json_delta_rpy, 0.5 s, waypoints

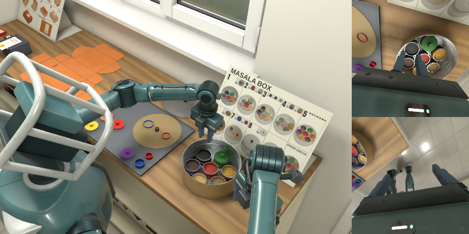R 442 -238 290, 0 0 -100, 0 -100 0, 110. L 554 170 128, 1 -1 -100, 37 -93 1, 28. Base. Camera 86 -553 1035, 31 65 -69, 90 -43 0

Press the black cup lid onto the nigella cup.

{"left": {"position": {"x": -122.6, "y": 144.8, "z": -11.0}, "rotation": {"roll": 0.0, "pitch": 0.4, "yaw": 0.0}}}
